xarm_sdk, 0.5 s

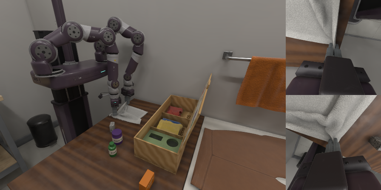R 212 75 27, -3 -4 -100, 72 -69 1, 5. L 191 252 27, -7 -4 -100, -100 0 7, 7. Base. Camera 793 -530 532, -46 79 -41, 87 50 -1
right.set_servo_cartesian([212.0, 75.2, 26.6, 179.4, 2.8, 46.4])
right.set_gripper_position(49)
left.set_servo_cartesian([191.4, 252.2, 26.7, 175.9, -2.1, -90.1])
left.set_gripper_position(61)
base.move(0.0, 0.0, 0.0)

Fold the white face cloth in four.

right.set_servo_cartesian([213.0, 75.4, 19.0, 179.4, 3.0, 46.4])
right.set_gripper_position(36)
left.set_servo_cartesian([191.4, 252.9, 20.8, 175.8, -2.1, -90.1])
left.set_gripper_position(33)
base.move(-0.1, 0.1, 0.0)
